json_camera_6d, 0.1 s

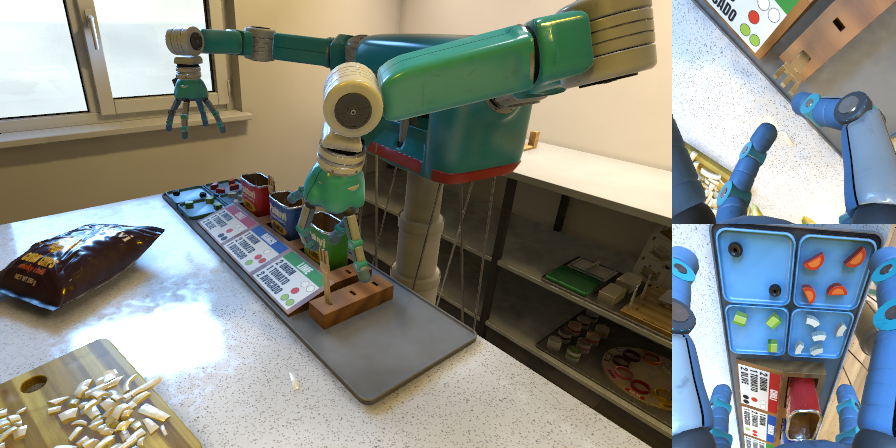R -373 -255 1135, -2 91 42, 100 5 -7, 126, tips 0 -73 123, 72 0 123, 0 72 123, -72 0 123. L -16 23 622, -16 78 60, 81 -24 54, 19, tips 0 16 123, 96 0 109, 0 -16 123, -93 0 112. Base. Camera 449, 2 -91 -42
{"right": {"position": [-0.373, -0.255, 1.135], "rotation": [0.084, -0.416, 0.906, 0.996, 0.049, -0.069], "gripper": 0.126, "thumb": [0.000, -0.073, 0.123], "index": [0.072, 0.000, 0.123], "middle": [0.000, 0.072, 0.123], "ring": [-0.072, 0.000, 0.123]}, "left": {"position": [-0.016, 0.023, 0.622], "rotation": [-0.565, -0.571, 0.595, 0.809, -0.242, 0.536], "gripper": 0.019, "thumb": [0.000, 0.016, 0.123], "index": [0.096, 0.000, 0.109], "middle": [0.000, -0.016, 0.123], "ring": [-0.093, 0.000, 0.112]}, "base": [0.000, 0.000, 0.000]}

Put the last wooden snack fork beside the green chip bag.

{"right": {"position": [-0.373, -0.254, 1.135], "rotation": [0.084, -0.416, 0.906, 0.996, 0.049, -0.069], "gripper": 0.126, "thumb": [0.000, -0.073, 0.123], "index": [0.072, 0.000, 0.123], "middle": [0.000, 0.072, 0.123], "ring": [-0.072, 0.000, 0.123]}, "left": {"position": [-0.017, 0.025, 0.630], "rotation": [-0.565, -0.570, 0.596, 0.809, -0.242, 0.536], "gripper": 0.019, "thumb": [0.000, 0.016, 0.123], "index": [0.096, 0.000, 0.109], "middle": [0.000, -0.016, 0.123], "ring": [-0.096, 0.000, 0.108]}, "base": [0.000, 0.000, 0.000]}
